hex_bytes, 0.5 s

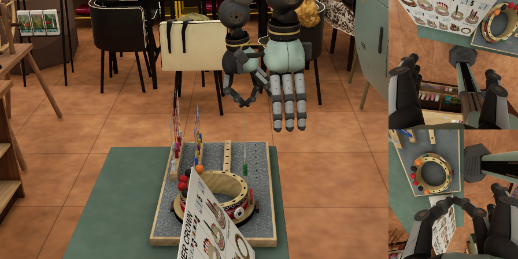R 103 583 1307, 10 99 0, 99 -10 -7, 0, tips 0 -9 144, 23 78 145, 0 5 146, -23 79 145. L 155 469 1012, 0 100 0, -5 0 100, 126, tips 0 76 145, 23 -74 147, 0 -74 147, -23 -74 147. Base. Camera 1727, -2 45 89, 100 5 0

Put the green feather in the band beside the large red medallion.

8007CC8B67F17E77FCFF18008008008008008008008008008008008008067FF802800800800000800800800800800800800800800800800800800800800
